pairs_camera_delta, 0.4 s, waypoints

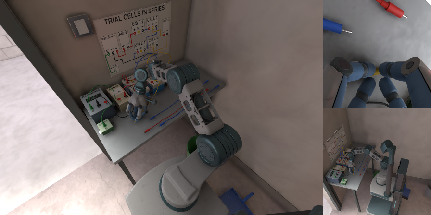R -148 58 824, -20 87 44, -92 -2 -38, 15, tips 0 -17 157, 17 0 158, 0 17 158, -16 0 158. Base. Head -34 50. Camera 696, 0 -64 -77

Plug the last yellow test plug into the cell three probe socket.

position x=+1 y=+2 z=+4 rotation rx=+0.1 ry=+0.0 rz=+0.0 grip=-15 thumb thumb_x=+0 thumb_y=+13 thumb_z=-6 index index_x=-20 index_y=+0 index_z=-10 middle middle_x=+0 middle_y=-19 middle_z=-10 ring ring_x=+19 ring_y=+0 ring_z=-11 | base forward=+0 left=+0 turn_left=+0.0
